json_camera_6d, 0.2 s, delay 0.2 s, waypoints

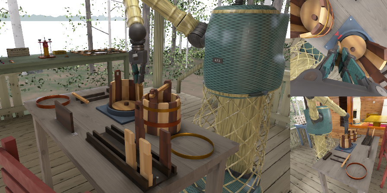R -31 -88 1189, 3 95 31, -90 -11 42, 11. Base. Camera 1271, 1 -95 -32
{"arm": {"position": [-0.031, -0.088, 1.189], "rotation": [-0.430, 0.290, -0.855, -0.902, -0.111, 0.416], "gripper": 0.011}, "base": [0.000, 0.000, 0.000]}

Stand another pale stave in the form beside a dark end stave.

{"arm": {"position": [-0.030, -0.063, 1.203], "rotation": [-0.371, 0.293, -0.881, -0.928, -0.101, 0.357], "gripper": 0.000}, "base": [0.000, 0.000, 0.000]}
